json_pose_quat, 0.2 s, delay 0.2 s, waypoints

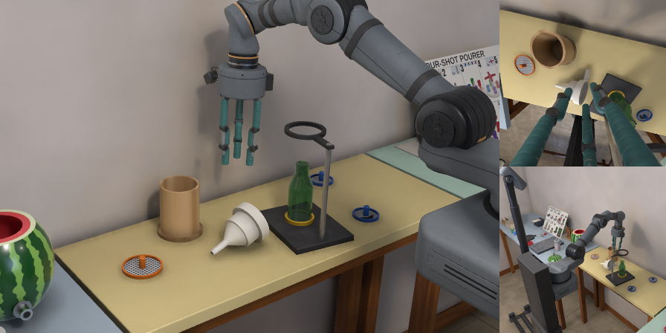R 683 121 182, -6 8 -100, 82 -57 -9, 44. Base. Camera -462 985 813, 72 -56 -41, -61 -79 3
{"arm": {"position": [0.683, 0.121, 0.182], "rotation": [0.048, -0.886, -0.461, 0.006], "gripper": 0.044}, "base": [0.000, 0.000, 0.000]}

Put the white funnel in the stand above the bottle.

{"arm": {"position": [0.688, 0.131, 0.138], "rotation": [-0.013, -0.869, -0.494, 0.039]}}
